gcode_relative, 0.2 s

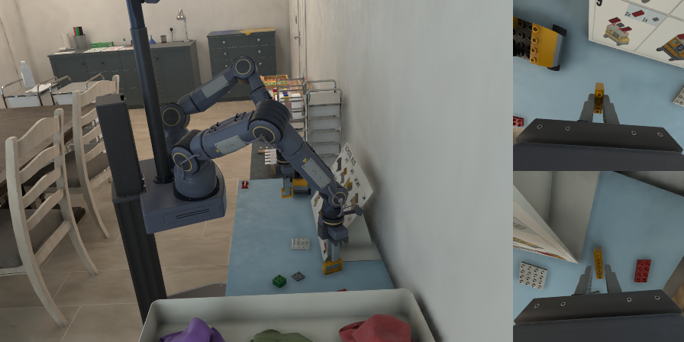R 419 -461 67, 0 0 -100, 2 -100 0, 23. L 441 -31 95, 0 0 -100, -17 -99 0, 15. Base. Camera -108 -1428 883, 26 87 -42, 94 -32 -7

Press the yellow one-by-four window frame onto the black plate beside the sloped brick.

T2 G91 G1 X13.9 Y23.6 Z13.1 A-0.1 B0.0 C8.4 S7.6
